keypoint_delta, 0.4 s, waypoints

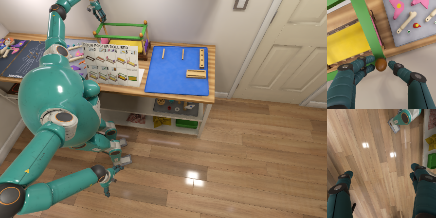R -318 960 125, 0 100 1, 33 -1 95, 126, tips 0 -75 146, 12 74 147, -12 74 147. L -552 774 1316, 1 100 -1, -85 1 53, 30, tips 0 24 146, 12 -23 147, -12 -23 146. Base. Camera 1024, -5 86 51, 100 5 0

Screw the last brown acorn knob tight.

R500500500i500500500m500500500 L500500498497500455504500547t500500500i500500500m500500500 B500500500
